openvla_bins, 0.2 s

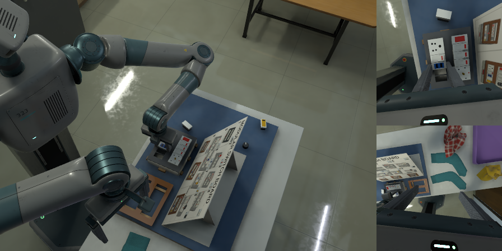R -158 224 873, -3 56 83, -65 62 -44, 128. L -104 85 1461, 4 42 91, 91 37 -21, 45. Base. Camera 2133, 3 -56 -83

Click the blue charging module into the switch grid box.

128 128 128 128 128 128 255 128 128 128 128 128 128 120 128 128 128
